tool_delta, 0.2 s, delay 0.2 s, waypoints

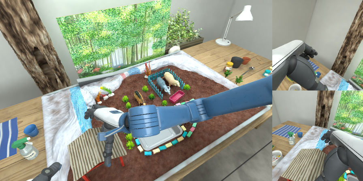R -175 536 277, -45 87 -20, -50 -6 86, 136, tips 22 -43 158, 30 174 158, 6 175 159, -18 176 154, -41 171 126. L -290 356 119, -14 48 87, 96 29 -1, 136, tips 21 15 175, 30 -148 177, 6 -149 178, -18 -150 173, -40 -147 146. Camera 763, -2 70 72, 100 3 0

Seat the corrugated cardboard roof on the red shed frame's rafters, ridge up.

R494471435510511485500t500500500i500500500m500500500r500500500l501500501 L500500500500500500500
